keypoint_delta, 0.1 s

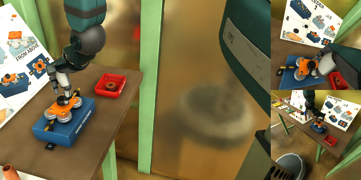R -211 410 510, -12 99 -11, -66 0 75, 28, tips 15 17 124, 15 76 126, 6 44 74. Base. Camera 523, 0 61 79, 100 0 0

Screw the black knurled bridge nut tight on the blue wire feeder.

R503471496501500505506500497t500500500i500499500m500500500 B500500500
